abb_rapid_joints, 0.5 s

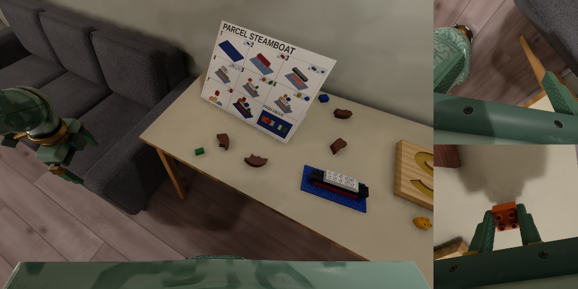R joints 61 110 -108 87 123 -47 -69, 135 -678 50, -1 0 -100, -74 68 1, 30. L joints 70 75 -81 115 104 -93 -20, 396 373 113, 1 1 -100, 100 1 1, 110. Torso joints 335. Base. Head 0 56. Camera 138 0 579, 56 0 -83, 0 -100 0
T_ROB_R: MoveAbsJ [61.2,109.5,-108.4,87.1,122.8,-46.9,-69.1], vmax, fine, tool0;
T_ROB_R: g_MoveTo 30.5;
T_ROB_L: MoveAbsJ [69.9,74.5,-80.6,114.7,103.5,-92.9,-20.4], vmax, fine, tool0;
T_ROB_L: g_MoveTo 110.0;
Set_torso [335.1];
Set_base [0.0,0.0,0.0];
Set_head [0.0,56.1];

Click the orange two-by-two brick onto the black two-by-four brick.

T_ROB_R: MoveAbsJ [56.0,111.3,-92.5,109.5,105.5,-55.3,-40.8], vmax, fine, tool0;
T_ROB_R: g_MoveTo 20.6;
T_ROB_L: MoveAbsJ [69.8,74.5,-80.6,114.6,103.5,-92.9,-20.4], vmax, fine, tool0;
Set_base [0.0,0.2,0.0];
